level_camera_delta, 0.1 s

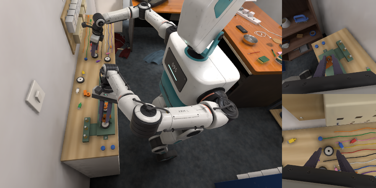R -270 748 884, -25 97 3, 13 0 99, 62. L -114 702 322, -11 86 -49, -98 0 22, 22. Base. Camera 1617, 9 82 57, 99 -10 0

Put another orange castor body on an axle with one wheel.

R500500500 L499501500500502500478 B500500500
